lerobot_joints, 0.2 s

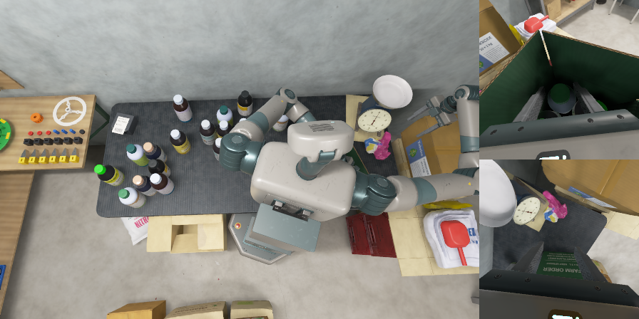R joints 59 63 -49 88 86 -105 -102, 567 -502 1156, -10 15 -98, -84 -55 0, 80. L joints 65 -10 -111 106 46 -46 25, 246 -317 989, -17 -61 -78, -96 27 0, 74. Torso joints 927. Base. Camera -216 107 2279, 30 12 -95, 32 -95 -2
{"right_j1.pos": 58.9, "right_j2.pos": 63.5, "right_j3.pos": -48.6, "right_j4.pos": 88.5, "right_j5.pos": 85.9, "right_j6.pos": -104.6, "right_j7.pos": -102.4, "right_grip.pos": 62, "left_j1.pos": 64.5, "left_j2.pos": -9.7, "left_j3.pos": -111.5, "left_j4.pos": 106.4, "left_j5.pos": 45.5, "left_j6.pos": -45.7, "left_j7.pos": 24.5, "left_grip.pos": 58, "t1.pos": 927.1, "forward.pos": 0.0, "left.pos": 0.0, "turn_left.pos": 0.0}

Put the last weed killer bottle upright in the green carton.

{"right_j1.pos": 58.9, "right_j2.pos": 63.5, "right_j3.pos": -48.6, "right_j4.pos": 88.5, "right_j5.pos": 85.9, "right_j6.pos": -104.6, "right_j7.pos": -102.4, "right_grip.pos": 62, "left_j1.pos": 71.5, "left_j2.pos": -10.0, "left_j3.pos": -105.6, "left_j4.pos": 113.4, "left_j5.pos": 51.4, "left_j6.pos": -50.6, "left_j7.pos": 27.6, "left_grip.pos": 58, "t1.pos": 926.9, "forward.pos": 0.2, "left.pos": 0.1, "turn_left.pos": 0.0}
